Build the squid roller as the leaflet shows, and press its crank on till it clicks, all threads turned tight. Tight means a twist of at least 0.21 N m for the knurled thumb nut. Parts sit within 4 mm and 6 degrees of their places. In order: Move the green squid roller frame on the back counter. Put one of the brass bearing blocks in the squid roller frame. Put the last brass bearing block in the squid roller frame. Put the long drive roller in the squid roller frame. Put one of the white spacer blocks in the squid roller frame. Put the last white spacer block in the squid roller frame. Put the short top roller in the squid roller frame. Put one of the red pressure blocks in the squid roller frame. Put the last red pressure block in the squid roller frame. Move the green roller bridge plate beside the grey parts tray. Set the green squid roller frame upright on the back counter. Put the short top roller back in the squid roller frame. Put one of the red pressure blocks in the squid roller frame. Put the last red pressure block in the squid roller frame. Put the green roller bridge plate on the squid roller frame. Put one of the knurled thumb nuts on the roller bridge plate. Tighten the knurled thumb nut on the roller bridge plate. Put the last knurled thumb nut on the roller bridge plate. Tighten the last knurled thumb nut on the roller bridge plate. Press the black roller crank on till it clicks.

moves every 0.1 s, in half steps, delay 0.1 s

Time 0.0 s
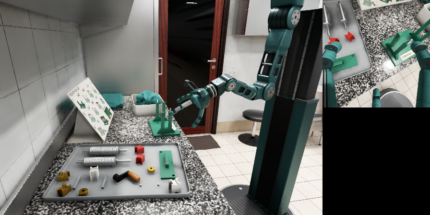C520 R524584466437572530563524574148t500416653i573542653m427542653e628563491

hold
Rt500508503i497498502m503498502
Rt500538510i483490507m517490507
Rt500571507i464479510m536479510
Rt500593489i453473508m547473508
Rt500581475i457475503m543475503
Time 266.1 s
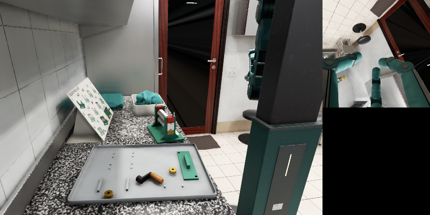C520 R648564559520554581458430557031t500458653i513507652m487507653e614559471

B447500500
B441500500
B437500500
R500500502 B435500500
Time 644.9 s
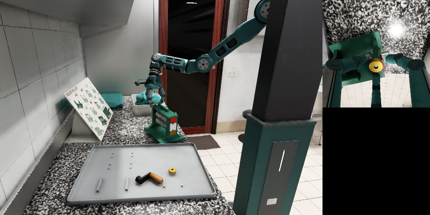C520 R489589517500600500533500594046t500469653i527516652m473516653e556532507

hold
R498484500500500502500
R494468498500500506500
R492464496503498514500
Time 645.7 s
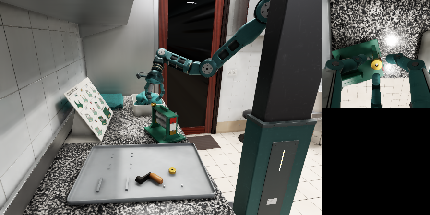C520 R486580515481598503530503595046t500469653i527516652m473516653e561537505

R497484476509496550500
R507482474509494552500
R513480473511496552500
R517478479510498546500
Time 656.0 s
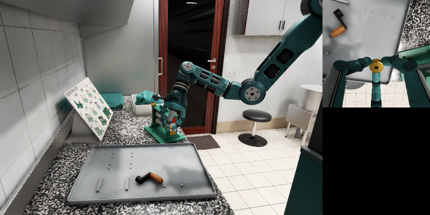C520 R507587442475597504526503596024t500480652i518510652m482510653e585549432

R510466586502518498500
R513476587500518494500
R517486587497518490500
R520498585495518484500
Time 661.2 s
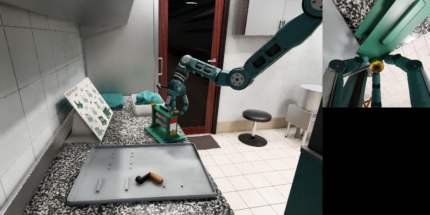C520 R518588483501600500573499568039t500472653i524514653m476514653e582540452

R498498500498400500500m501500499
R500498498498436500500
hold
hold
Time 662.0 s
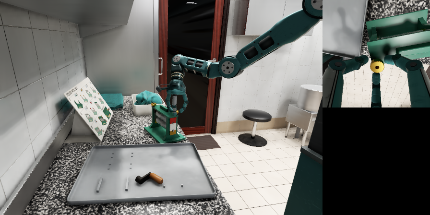C520 R518587483500600500523500597038t500472653i524514652m477513652e573529458

hold
hold
hold
R500498500t500504499i498499500m502499500
R500498500500502500500t500506499i496498500m504498500
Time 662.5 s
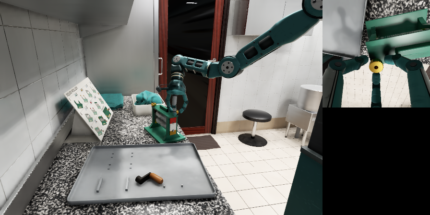C520 R518588483500600500524500597038t500472653i524514652m477513652e573529459

R498498500500504500500
R500500500500510500500t500504500i496498500m504498500
R500500500502546500500t500502500i496498499m503498499
R502500500502586500500t500510495i486492493m513492493
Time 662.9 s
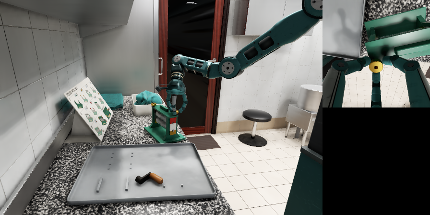C520 R517587483500600500531500595029t500478652i520512652m480511652e573529458

R502500500500604500500t500517491i479488488m521488488
R500500500500608500500t500519491i480488488m522487487
R500498500500610500500t500515493i483490490m518490490
R500498498500608502500t500517492i481489489m521488488
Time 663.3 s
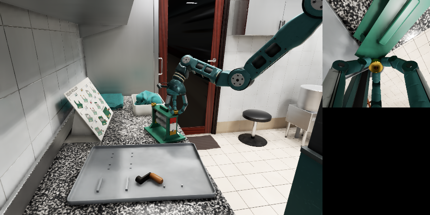C520 R518588484501600500589499546023t500480651i517510651m482510651e582540451

R500498498500608502500t500519490i478487486m523487486
R500498500500600502500t500520490m524486485
R498498500502562502500t500519490
R498498500502522500500
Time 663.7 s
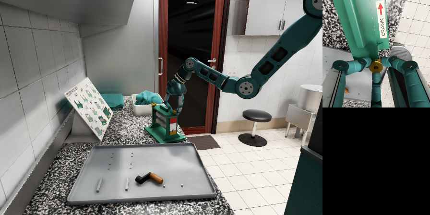C520 R518588483500600500597500474023t500480651i517510651m482510651e587547443

Rm523487486
hold
Rt500514494i484490491m517490491
Rt500505498i494497497m506496497
R498498500500496500500t500499500i501500500m499500500
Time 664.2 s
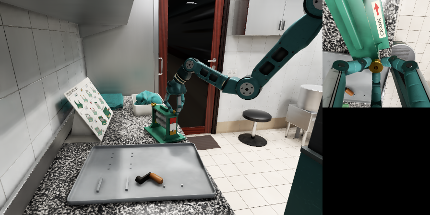C520 R518588483500600500595500470023t500480651i517510651m482510651e587547442

Rt500499500
R500498500498490500500t500498500i501501500m499501500
R500500500498452500500t500498500i501501500m499501500
R502502498500414498500t500498500
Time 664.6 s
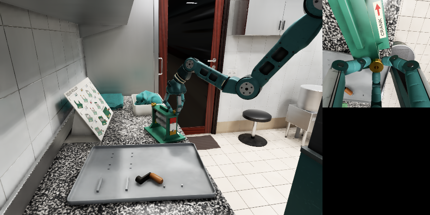C520 R518587484500600500596500474028t500478652i519511651m480512652e587547442

R502502500500396500500i501501499m499501499
R500500502498392500500t500498500i502501500m499501500
R498498502500392500500
R498498502500392500500t500498500i502501501m498501501
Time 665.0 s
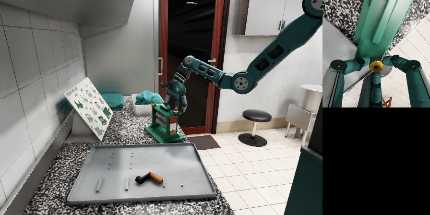C520 R518588483500600500590500543031t500476652i521512651m479512651e584542450

R500500500498392500500t500498501i502501501
R500500500498398500500
R500500498500436500500
R500498498500478500500t500499500m499501500
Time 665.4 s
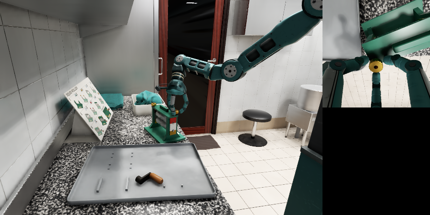C520 R518588484500600500533500595036t500473652i523513652m477513652e574531458

hold
hold
R500500502500502500500t500503500i498499500m502499500
R500500502t500505500i496498500m503498500
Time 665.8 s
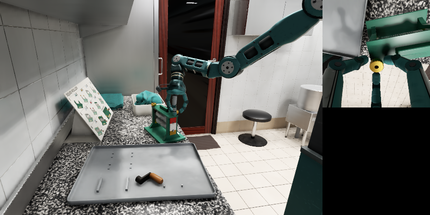C520 R518587483500600500523500597037t500473653i523513652m477514652e573529458

R500500502500504500500t500505500
R500500500500512500500t500505500i496498500m503498500
R502500500500548500500t500503500m503498500
R502502502500586500500t500506497i494496497m506496497
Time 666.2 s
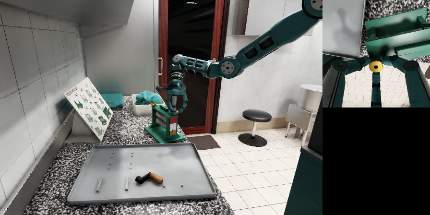C520 R518587483500600500527500596029t500477653i519511652m479512652e573530458

R502500500500604500500t500511495i487492493m513493494
R502500500502606500500t500516492i481489489m518490490
R502500500502608500500
R502498500500608502500t500516492
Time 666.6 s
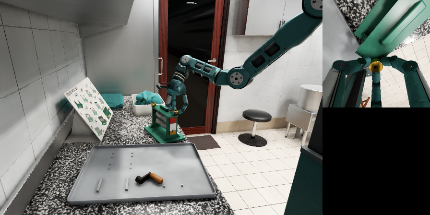C520 R518588483501600500583499555024t500479652i517510651m483510651e582540451

R502498500500608502500
R500498500502600500500
R500498500502564500500m517490490
hold
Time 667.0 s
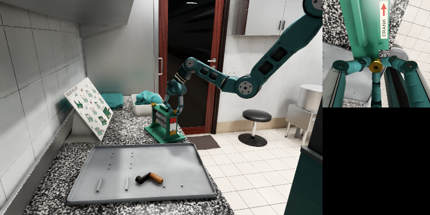C520 R518588483500600500598500480023t500479652i517510651m483510651e587547443

Rt500513494i485491491m514491492
R500498502500500500500t500511495i488492493m511493494
Rt500513495i485491492m514492493
Rt500510495i488493493m512493494
R500498500500498500500t500504498i496497498m504497498
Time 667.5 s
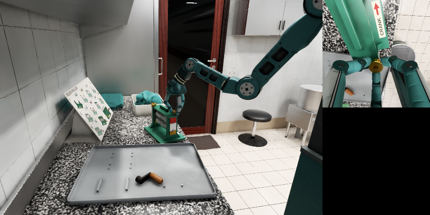C520 R518588483500600500595500470024t500479652i517510651m482510651e587547442

Rt500499500i501500500m499500500
R500498502500496500500t500499500
R500498500500490500500t500498500i501501500m499501500
R502500500500454500500t500498500i502501500m499501500
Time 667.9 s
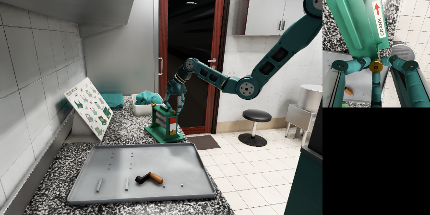C520 R518588484500600500596500472027t500478652i518511652m481511652e587547442

R502502500500414500500t500497500i503502500m498501500
R500500502500396500500i502501500
R500500502498392500500m499500500
R500500500498392500500t500499500i502501500m499501500
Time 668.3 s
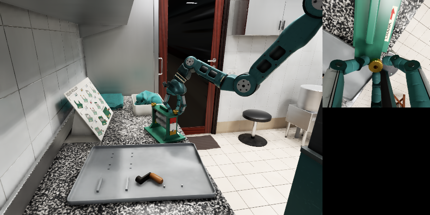C520 R518588483500600501597500524032t500475652i521512652m479512652e585544447

R500500500500392500500t500499500
R498498500500392500500i502501501m498501501
R498498500500400500500t500499501
R500498500498438500500
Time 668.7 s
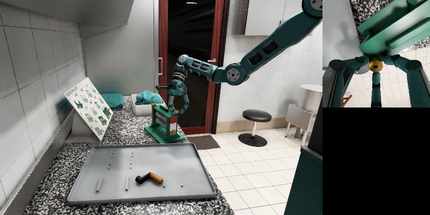C520 R518588484500600500549500587035t500474652i522513652m478513652e577534456

R500500500498476500500t500499500
hold
hold
R498498500502504500500t500503500i497498500m503499500
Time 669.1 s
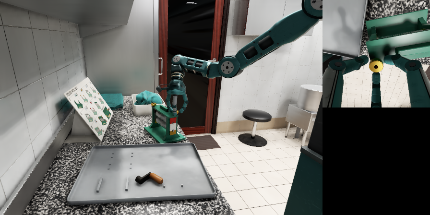C520 R518588483500600499522501597037t500473652i523513653m477513653e573529459

Rt500505500i495497500m504497500
R498500500500504500500
R500500500500510500500i499499500m502499500
R500500500500546500500t500507498i491495496m509495496
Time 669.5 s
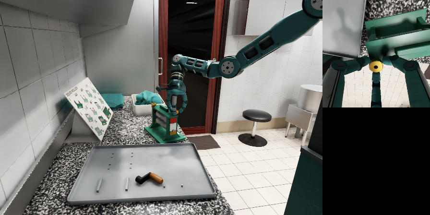C520 R517587483500600500525500597029t500477652i519511653m480512653e573529459

R500502500500586500500t500512495i484491492m516491492
R502500500500606500500t500508497i490494495m511494495
R502500500500608500500t500509496i490494495m512493494
R500500500500608500500t500510496i489493494m513493494
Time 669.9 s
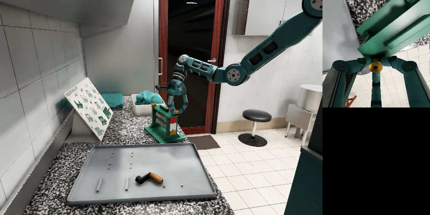C520 R518588484501600500571500571024t500479652i517510652m482510652e580538454

R500500498502608500500t500511495i487493493m514492493
R500500498502608502500t500512495i486492493m516491492
R500500500500600502500t500513494i484491492m517490491
R498498500500562502500i484491491
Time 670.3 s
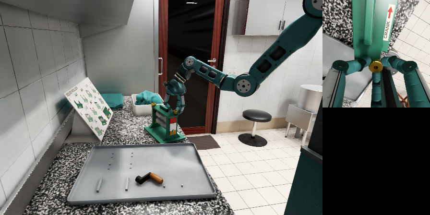C520 R518588484500600500600500497024t500479652i517510652m482510652e587546445

hold
R498498500500504500500
hold
hold
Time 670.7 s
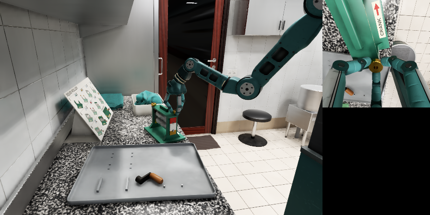C520 R518588484500600500595500470024t500479652i517510652m482510652e587547442

R498498500500496500500t500509496i489493494m513492494
Rt500503499i496498498m504497498
R498498500500496500500t500499500i501500500m499500500
R498500500500488500500t500499500m499501500
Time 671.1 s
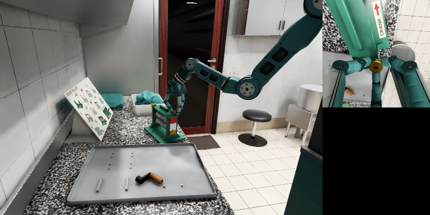C520 R518588484500600500596500470025t500479652i517510652m482511652e587547442

R500500500500452498500t500498500i501501500m499501500
R500500500500414498500t500497500i502501500m499501500
R500500500498396500500t500496500i503502500m497501500
R500500500498392500500t500498500
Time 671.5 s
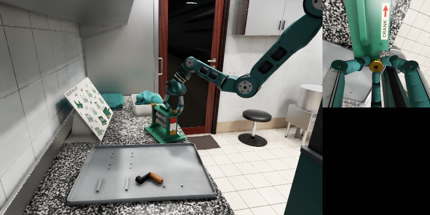C520 R518588483501600501600499504029t500477652i519511652m480512652e586545445

R500500502500392500500t500499500i503502500
R500500502500392500500t500499500m499501500
R498500500498392500500
R498498500498400500500
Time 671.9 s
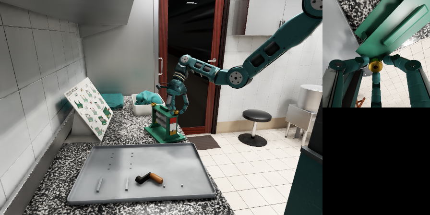C520 R518588484500600501566499575035t500474652i522513652m477513652e579537454

R500498500498436500500
Rt500499500
Ri501500500m499500500
R500498500
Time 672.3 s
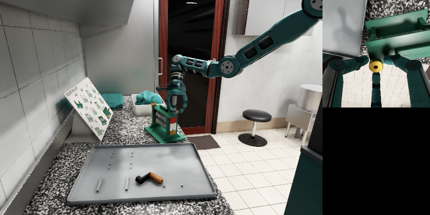C520 R518588483500600499523501597036t500473652i523513652m477513652e573529459

hold
hold
R500502500t500504500i496498500m504497500
R500502500502502500500
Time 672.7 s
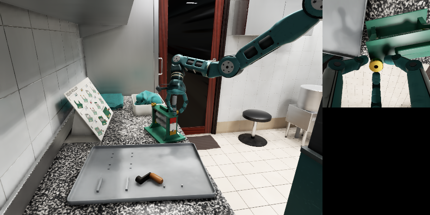C520 R518587483500600500524500597038t500473652i524514652m476514652e573528459

R502500500502504500500
R502500500500510500500t500504500i496498500m503498500
R502500500500546500500t500503499i495497498m505497498
R500500500500586500500t500513495i484491492m517490491
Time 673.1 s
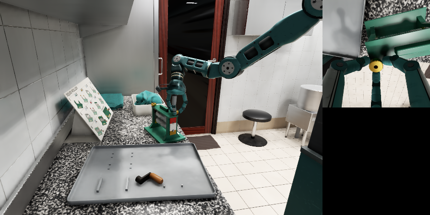C520 R518588483500600500527500596029t500477652i520511652m481511653e573530458

R500500500500604502500t500521489i474485483m527485482
R500500500500608502500t500522488i474485482m527484481
R500500500500608500500t500520490i476486485m525485484
R500498500500608500500i477487486m524486485
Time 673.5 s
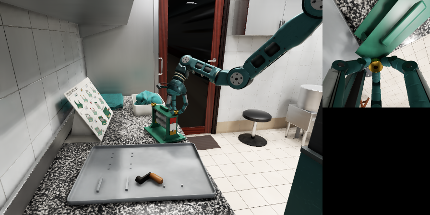C520 R518588484500600500583500555023t500479651i517510651m483510651e582540451

R500498500500608500500
R500498500502602502500t500519491
R498498500502564502500
hold
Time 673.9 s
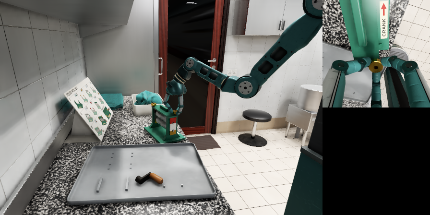C520 R518588483500600500598500480023t500479651i517510651m483510651e587547443

hold
R498498500500500500500t500517491i479487487m523486486
Rm522487486
Rt500517492i479488488m522487487
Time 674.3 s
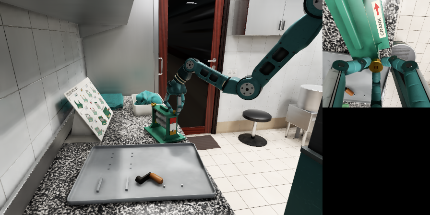C520 R518588483500600500595501470023t500480651i517510651m483510651e588547442

Rt500513494i484491491m517490491
Rt500504498i494497497m506496497
R500498500500496498500t500499500i501500500m499500500
R500500500500494498500t500499500
R500500500498488500500t500499500i501501500m499501500
R500500500498452500500t500498500i501501500m499501500
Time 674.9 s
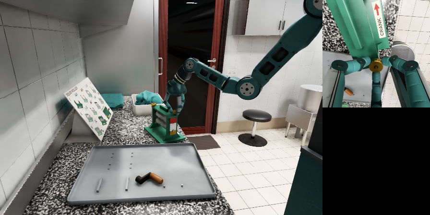C520 R518588483500600501596500471027t500478652i519511652m481511652e587547442

R502500500500414500500t500497500i502501500m498501500
R502500502500396500500t500498500
R500500502498392500500
R498500500498392500500t500499500i502501500m498501500
